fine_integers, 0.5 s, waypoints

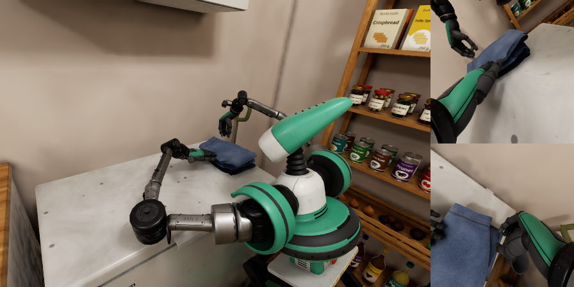R 619 -126 967, -23 8 -97, 97 0 -23, 25, tips 15 27 124, 21 67 126, 4 68 126, -12 67 121, -28 70 109. L 539 96 867, 3 -27 -96, -8 96 -28, 29, tips 56 -104 74, 27 -143 97, 4 -153 102, -18 -145 97, -39 -121 88. Base. Camera -138 620 1420, 67 -60 -44, -64 -77 8
61883,-12576,96735,-20685,-20592,1622,2541,1473,2675,12435,2102,6679,12564,392,6753,12565,-1212,6745,12138,-2784,6973,10936,53922,9641,86673,-1284,30890,-4330,2939,5573,-10389,7406,2658,-14323,9674,430,-15335,10172,-1802,-14510,9711,-3925,-12072,8811,0,0,0

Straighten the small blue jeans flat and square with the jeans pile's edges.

62888,-12403,95678,-21036,-21020,736,2581,1474,2635,12443,2099,6701,12569,395,6745,12568,-1214,6738,12141,-2767,7023,10931,53946,9656,86290,-1273,31006,-4061,1468,5517,-10400,7444,2616,-14355,9702,523,-14561,11058,-1787,-14512,9731,-4020,-12291,8559,-2,36,2
